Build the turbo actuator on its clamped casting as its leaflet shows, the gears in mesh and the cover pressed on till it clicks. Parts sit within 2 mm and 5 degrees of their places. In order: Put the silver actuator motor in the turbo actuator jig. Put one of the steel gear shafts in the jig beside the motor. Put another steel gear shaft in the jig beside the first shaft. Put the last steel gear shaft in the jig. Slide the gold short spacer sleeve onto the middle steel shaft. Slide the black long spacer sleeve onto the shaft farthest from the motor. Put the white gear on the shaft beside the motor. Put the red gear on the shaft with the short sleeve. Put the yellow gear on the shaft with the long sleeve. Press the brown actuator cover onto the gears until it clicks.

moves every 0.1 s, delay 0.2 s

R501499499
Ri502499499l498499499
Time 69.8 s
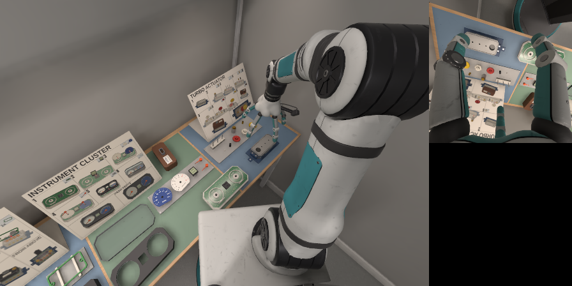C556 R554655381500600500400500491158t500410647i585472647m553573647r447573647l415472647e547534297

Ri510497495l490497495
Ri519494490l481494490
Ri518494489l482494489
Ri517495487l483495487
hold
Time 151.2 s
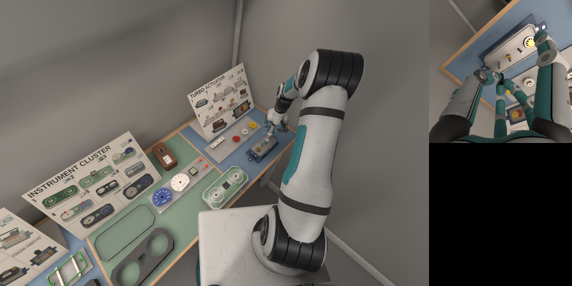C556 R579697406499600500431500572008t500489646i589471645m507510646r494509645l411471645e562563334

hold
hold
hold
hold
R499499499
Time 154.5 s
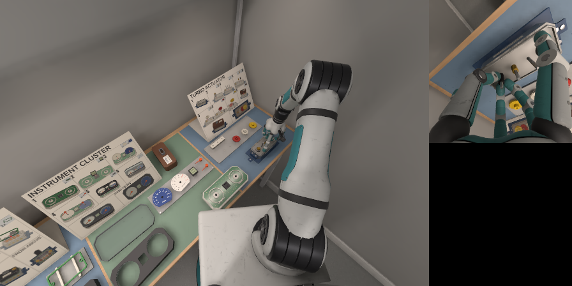C556 R579712405497600501431497572010t500487646i589471645m508512647r493510646l411471645e564572340

Rt500497500
Rt500497500i509497495r499502500l491497496
Ri513496492r499502501l485495491
Ri513496492r499502501l485495490
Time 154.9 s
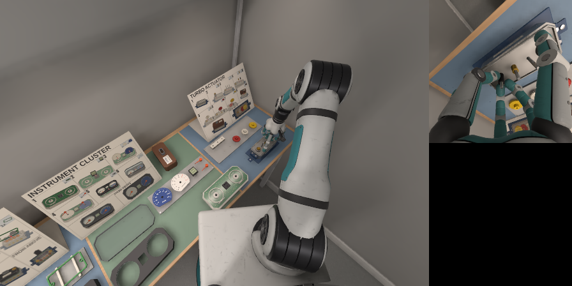C556 R579712405497600501431497572015t500484646i591470644m510513647r491512646l410470644e564572340

Ri512496491l488496491
Ri510497492l491497493
Ri507498494l494498495
Ri505499496l496499497
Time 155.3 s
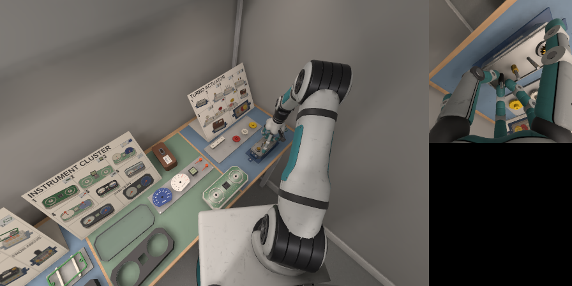C556 R579712405497600501431497572018t500483646i605466636m510514647r490514646l394465635e564572340

hold
R500495499i501499499l499500499
R500490499
R500481499
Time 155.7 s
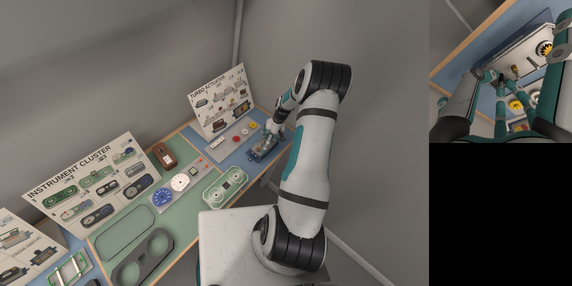C556 R579712405497600501431497572018t500483646i613464629m510514647r490514646l387463629e564572340

R499475500t500498500m501502500r499502500l497499497
R494476503t500494500m503505500r496505500l497499497
R487481506t500491500m505507500r495507500l496499496
R482487510t500490500m506509500r493509500l497499497
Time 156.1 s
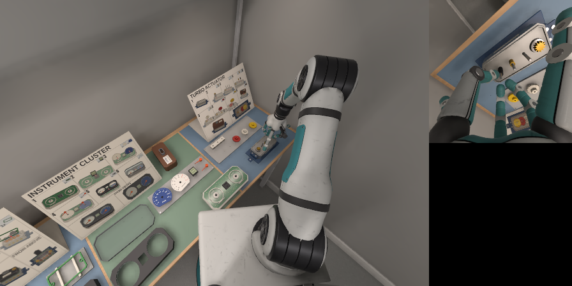C556 R579704405497600501431497572020t500482646i612463629m510515647r490515646l389464631e563567337

R479492512t500489500m507509500r493509500
R477496513t500490500m507509500r494508500
R477498513500500499500
R478498513
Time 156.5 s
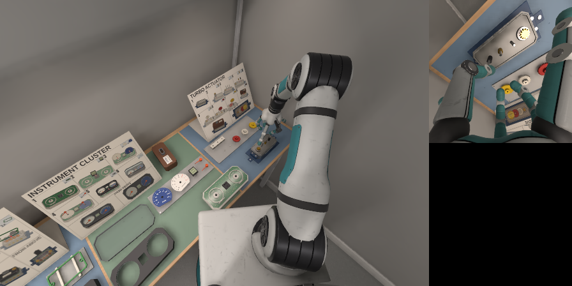C556 R569699411498600501431498572048t500467646i612463629m518526646r482525646l388464630e558566337

R477499513m501501500
R478501513500500500500r499501500
R478504512
R479508512
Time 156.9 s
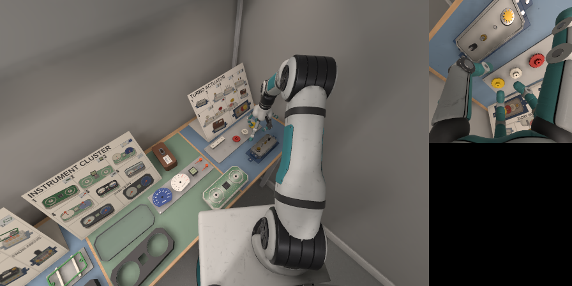C556 R560699416499600501431499572055t500464646i612463629m521529646r480528646l388464630e554568339

R480512511500500500500
R483515509
R487519507
R491522505
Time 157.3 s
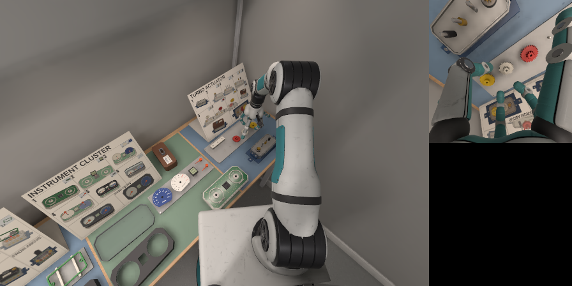C556 R551704422499600500431499572055t500464646i612463629m521529646r479529646l388464630e548575344

R494524504
R497525502500500499500
R499525499
R500519499
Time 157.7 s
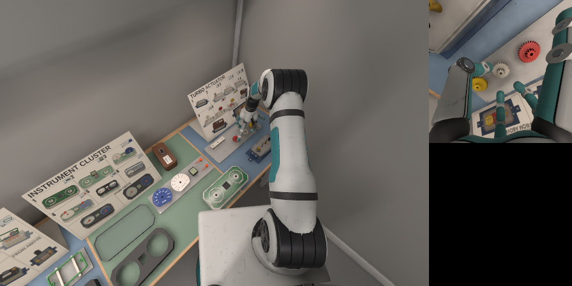C556 R547715424500600500431500572055t500464646i612463629m521529646r479529646l388464630e547584348

R501512499
R501507499
R501505499
hold
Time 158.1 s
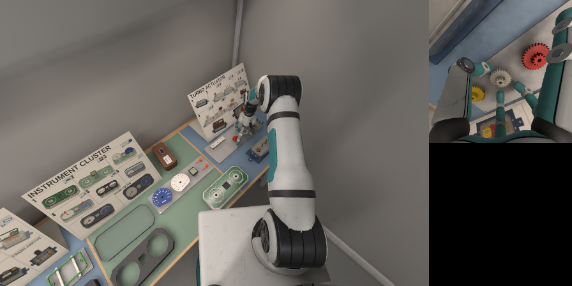C556 R547722424500600500431500572055t500464646i612463629m521529646r479529646l388464630e546589350

hold
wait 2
R500499498
Rt500501500m499499500r501499500l499500499
Rt500504500m497496500r503496500
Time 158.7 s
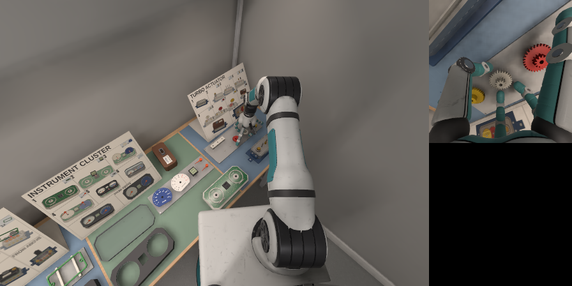C556 R547723424500600500431500572055t500464646i612463629m521529646r479529646l388464630e546589350

Rt500508500
Rt500504500m497496500r503496500
Rt500504500m497496500r503496500
Rt500501500m499499500r501499500
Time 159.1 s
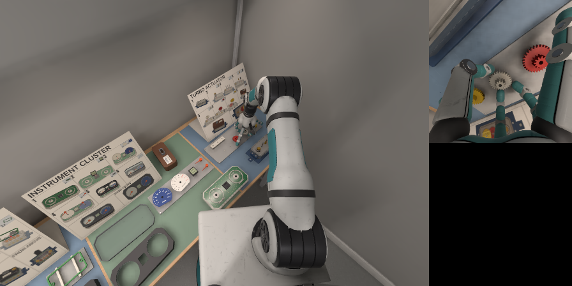C556 R547723424500600500431500572045t500470646i612463629m518525646r482525646l389464631e546589350

Rt500503499i499501501m499498499r501498499l499499499
Rt500506498i495502505m497496498r503496498l502500501
Rt500508496i494502505m496494497r504494497l505501504
R501497499i494502505l506502505
R501495499t500508497i494502505m496495497r505494497l506502505
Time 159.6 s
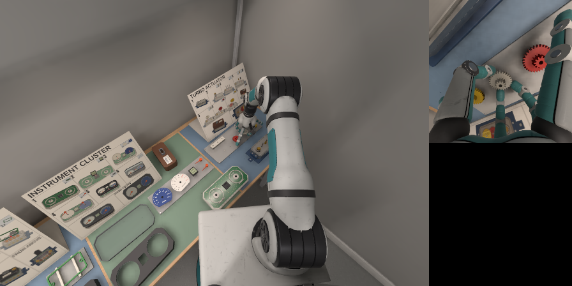C556 R547723424500600500431500572041t500472646i609465633m517523646r483523646l391464633e546589350

R500491499t500507498i494502505l506502505
R500487499i494502504m495495498l506502504
R501480498i494502504r505495498l506502504
R502473497
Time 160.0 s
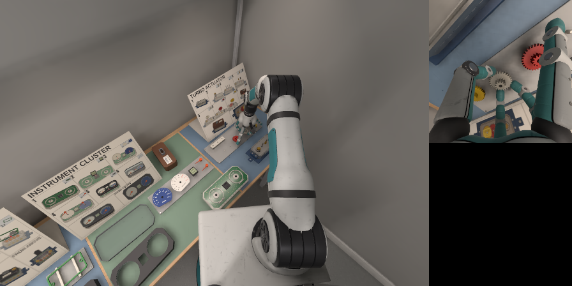C556 R547720424500600500431500572040t500473646i603467638m517523646r483523646l397466638e546587349

R505463494i495502503l505502503
R509458489
R515460481
R521468475i496501502l503501502
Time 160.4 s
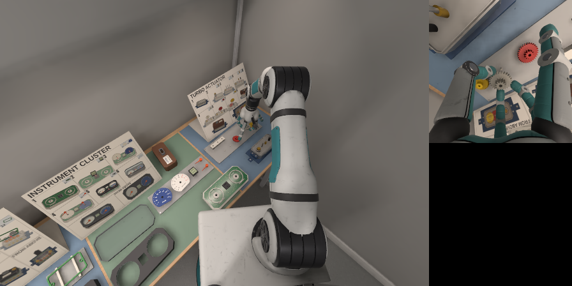C556 R549705421500600500431500572040t500473646i596469642m517523646r483523646l405469642e547575344

R522480474
R520491475
R521498473i497501501m495495497
R523501471
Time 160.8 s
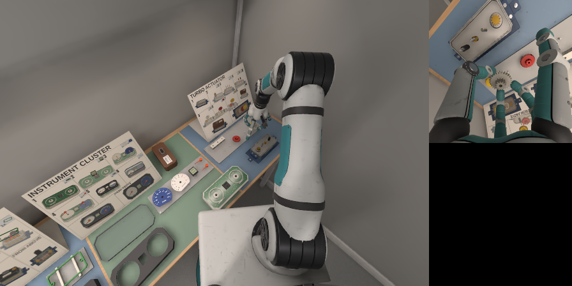C556 R557696412500600500431500572040t500473646i592470644m517523646r483523646l407470644e550565338

R523505471
R520508475i499500500l499500499
R513509484
R505510493
